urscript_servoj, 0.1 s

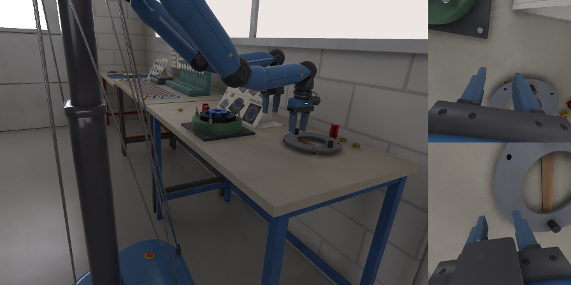R joints -7 36 60 0 -96 -86, 640 -149 93, 0 0 -100, 100 4 0, 45. L joints -18 40 60 0 -99 -69, 632 34 127, 0 0 -100, 100 4 0, 45. Torso joints 805. Base. Camera -99 -973 402, 39 86 -34, 91 -40 4
servoj([-0.1172, 0.6301, 1.0504, 0.0029, -1.6782, -1.4978]) # right
rq_move(132) # right
servoj([-0.3175, 0.6970, 1.0403, 0.0024, -1.7364, -1.2086]) # left
rq_move(132) # left
set_torso([0.805])
set_base([0.000, 0.000, 0.0000])

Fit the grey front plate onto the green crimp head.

servoj([-0.1183, 0.6298, 1.0516, 0.0024, -1.6791, -1.4968]) # right
servoj([-0.3166, 0.6957, 1.0429, 0.0029, -1.7376, -1.2094]) # left
set_base([0.028, -0.026, 0.0155])
